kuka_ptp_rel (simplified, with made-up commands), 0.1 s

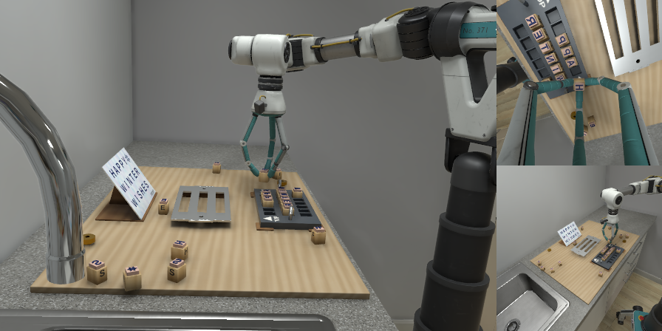R joints 63 68 -68 114 -100 91 -61, 412 -284 82, 0 0 -100, 25 -97 0, 20, tips 0 -18 198, 16 9 199, -10 6 197. Torso joints 461. Base. Camera 935 611 360, -45 -86 -25, -89 46 5

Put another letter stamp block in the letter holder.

PTP_REL {A1 -0.01, A2 -0.67, A3 -0.15, A4 -0.19, A5 -0.28, A6 0.05, A7 -3.40}
GRIP(5.1)
SET_index({index_x 1.0, index_y 0.5, index_z 0.5})
SET_middle({middle_x -2.0, middle_y 0.3, middle_z 1.2})
